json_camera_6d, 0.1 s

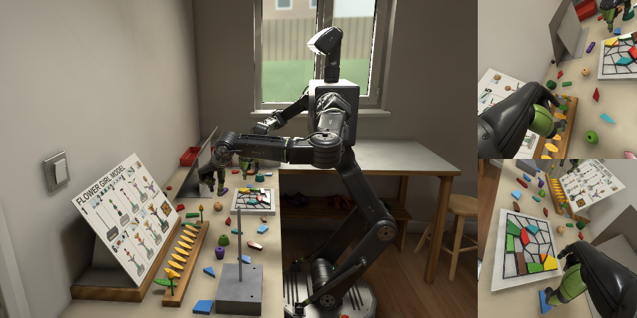R 56 74 1612, 2 95 31, -66 25 -71, 45, tips 15 7 121, 15 90 125, 6 43 74, -10 40 66, -22 39 60. L -83 112 1200, 2 95 31, 60 24 -76, 17, tips 15 -24 124, 15 -70 125, 7 -44 74, -9 -40 66, -21 -39 59. Base. Camera 1438, -2 -95 -31
{"right": {"position": [0.056, 0.074, 1.612], "rotation": [0.751, 0.186, -0.633, -0.659, 0.245, -0.711], "gripper": 0.045, "thumb": [0.015, 0.007, 0.121], "index": [0.015, 0.090, 0.125], "middle": [0.006, 0.043, 0.074], "ring": [-0.010, 0.040, 0.066], "little": [-0.022, 0.039, 0.060]}, "left": {"position": [-0.083, 0.112, 1.200], "rotation": [0.800, -0.198, 0.566, 0.600, 0.236, -0.765], "gripper": 0.017, "thumb": [0.015, -0.024, 0.124], "index": [0.015, -0.070, 0.125], "middle": [0.007, -0.044, 0.074], "ring": [-0.009, -0.040, 0.066], "little": [-0.021, -0.039, 0.059]}, "base": [0.000, 0.000, 0.000]}

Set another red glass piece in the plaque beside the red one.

{"right": {"position": [0.041, 0.055, 1.661], "rotation": [0.859, 0.137, -0.493, -0.511, 0.277, -0.814], "gripper": 0.030, "thumb": [0.016, 0.017, 0.107], "index": [0.016, 0.078, 0.107], "middle": [0.006, 0.043, 0.074], "ring": [-0.010, 0.041, 0.065], "little": [-0.021, 0.039, 0.060]}, "left": {"position": [-0.083, 0.112, 1.200], "rotation": [0.800, -0.198, 0.566, 0.600, 0.236, -0.765], "gripper": 0.017, "thumb": [0.015, -0.024, 0.124], "index": [0.015, -0.069, 0.125], "middle": [0.006, -0.044, 0.074], "ring": [-0.010, -0.040, 0.065], "little": [-0.021, -0.039, 0.059]}, "base": [0.000, 0.000, 0.000]}
